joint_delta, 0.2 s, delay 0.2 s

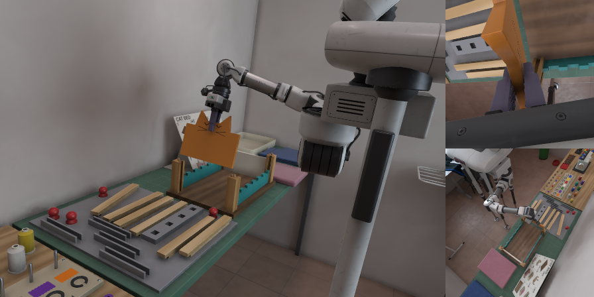R joints 79 99 -74 93 -66 100 20, 682 -218 1060, 0 26 -97, 0 -97 -26, 12. Torso joints 633. Base. Camera 100 805 1318, 44 -85 -27, -87 -48 10

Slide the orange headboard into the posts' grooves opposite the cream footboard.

R504492492506492494497488 B500500500
